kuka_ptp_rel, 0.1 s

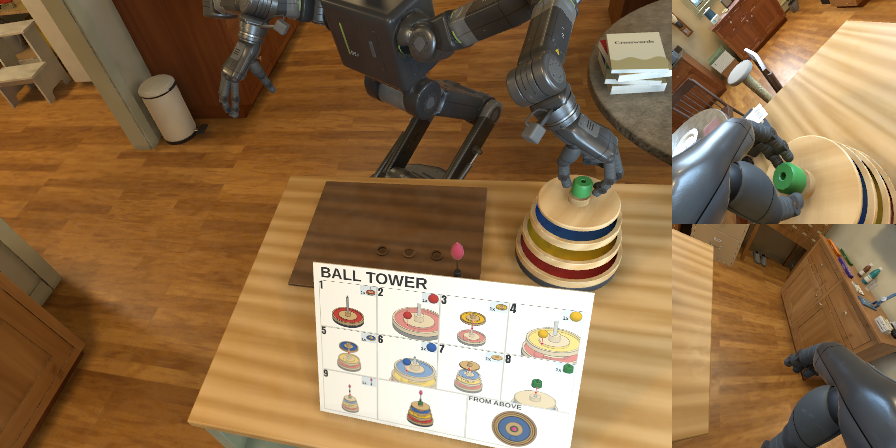R joints 123 12 -81 92 77 -97 79, 502 38 262, 0 0 -100, 100 0 0, 96, tips 15 -12 123, 21 106 124, 4 106 125, -13 107 122, -28 104 102. L joints 28 123 -33 81 85 -85 91, 261 751 209, 0 0 -100, 38 -93 0, 35, tips 15 -22 125, 24 -72 125, 7 -71 125, -10 -40 65, -22 -39 59. Torso joints 180. Base. Camera 933 1018 885, -34 -60 -73, -74 65 -19

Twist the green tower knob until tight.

L: PTP_REL {A1 -7.41, A2 -0.97, A3 5.33, A4 -6.42, A5 2.44, A6 -5.38, A7 6.36}
L: GRIP(35.1)
